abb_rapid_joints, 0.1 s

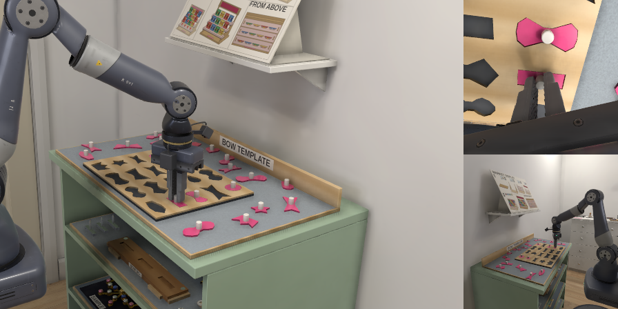R joints 19 26 92 0 62 -43, 451 -137 36, 0 0 -100, 40 -92 0, 11. Torso joints 346. Base. Camera -185 -1150 568, 58 74 -34, 80 -60 5
MoveAbsJ [19.4,25.6,92.1,0.2,62.2,-43.2], vmax, fine, tool0;
g_MoveTo 11.2;
Set_torso [345.7];
Set_base [0.0,0.0,0.0];

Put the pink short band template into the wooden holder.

MoveAbsJ [19.5,25.6,92.1,0.2,62.2,-43.2], vmax, fine, tool0;
g_MoveTo 22.2;
Set_base [-0.1,-0.2,0.0];
